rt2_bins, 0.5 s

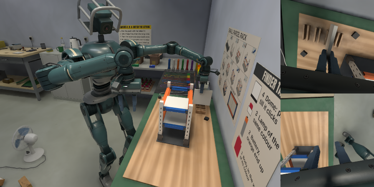R 519 -209 305, 0 0 -100, -75 -66 0, 41. L 535 435 158, 0 1 -100, 48 -88 -1, 6. Base. Camera 955 -553 645, -65 62 -45, 70 72 -3

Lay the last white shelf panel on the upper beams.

0 128 128 128 128 128 128 160 126 123 138 125 127 128 255 128 128 128
